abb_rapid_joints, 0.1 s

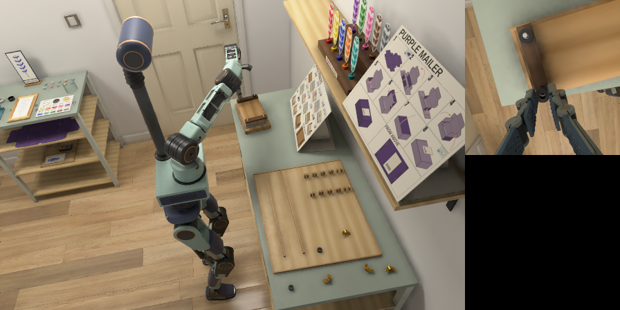R joints -42 71 56 54 -56 77 -99, 331 595 122, 3 0 -100, 8 -100 0, 19. Torso joints 426. Base. Camera 222 -1045 1399, 0 68 -73, 98 -14 -12
MoveAbsJ [-41.8,70.7,56.4,54.0,-55.7,76.6,-98.6], vmax, fine, tool0;
g_MoveTo 18.7;
Set_torso [425.9];
Set_base [0.0,0.0,0.0];

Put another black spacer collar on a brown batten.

MoveAbsJ [-42.0,71.0,56.2,53.8,-55.7,76.5,-98.6], vmax, fine, tool0;
g_MoveTo 8.1;
